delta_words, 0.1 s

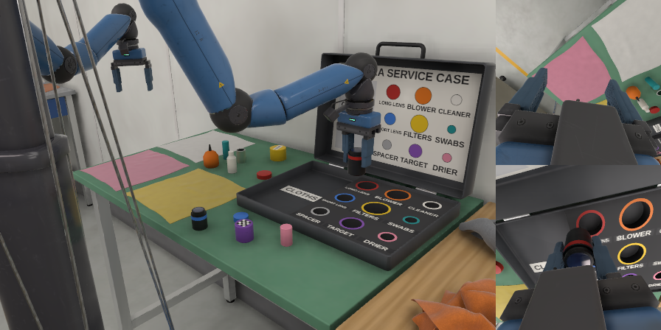R 249 403 1045, 0 100 1, 66 1 -75, 43. L -389 267 1461, 0 100 0, 100 0 -9, 94. Base. Camera 498, -2 36 93, 100 6 0

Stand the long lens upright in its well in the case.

R right 19 up 1 near 15 tipaway 0 close 10 L right 0 B500500500
